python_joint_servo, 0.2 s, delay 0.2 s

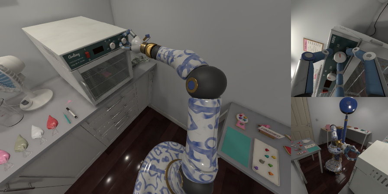R joints -16 31 18 78 106 38 71, 618 469 418, 39 92 1, -18 9 -98, 41, tips 0 -28 146, 24 14 145, -25 16 146. Torso joints 497. Base. Head 15 50. Camera 14 171 667, 61 17 -77, 26 -97 0
arm.servo_j([-0.272, 0.537, 0.308, 1.366, 1.853, 0.655, 1.241])
arm.gripper.move(0.041)
arm.move_thumb(0.000, -0.028, 0.146)
arm.move_index(0.024, 0.014, 0.145)
arm.move_middle(-0.025, 0.016, 0.146)
torso.move(0.497)
base.move(0.000, 0.000, 0.000)
head.move(0.264, 0.881)

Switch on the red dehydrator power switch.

arm.servo_j([-0.247, 0.502, 0.309, 1.422, 1.871, 0.682, 1.221])
arm.gripper.move(0.048)
arm.move_thumb(0.000, -0.032, 0.146)
arm.move_index(0.028, 0.016, 0.146)
arm.move_middle(-0.028, 0.016, 0.146)
base.move(0.000, 0.000, 0.001)
